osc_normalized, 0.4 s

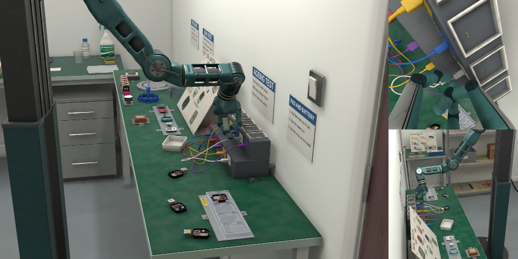R 545 137 115, 23 -5 -97, 63 -75 19, 14, tips 0 -13 146, -18 -11 98, -9 5 147. Base. Camera 383 -1556 775, 1 94 -35, 100 -1 1

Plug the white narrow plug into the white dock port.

[0.000, 0.000, 0.000, 0.000, 0.000, 0.000, 0.67, 0.000, 0.009, 0.000, 0.000, 0.000, 0.000, 0.016, -0.014, 0.008, 0.000, 0.000, 0.000]
